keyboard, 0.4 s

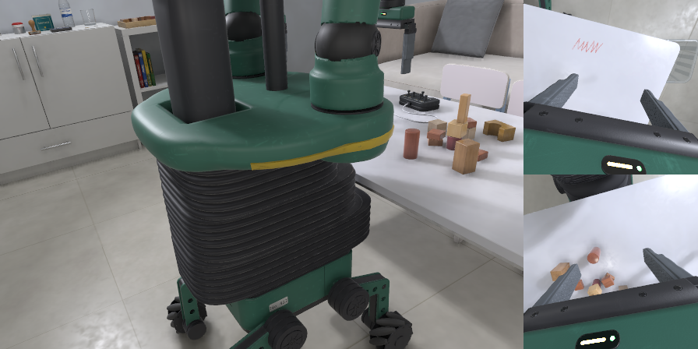R 314 233 1060, 0 100 0, -50 0 86, 110. L 26 263 1489, 0 100 0, -50 0 86, 110. Base. Camera 985, -4 44 90, 100 8 0

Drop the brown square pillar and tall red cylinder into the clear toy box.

R> d13 f11 s12 e1 x8 L> d12 f4 s16 x5
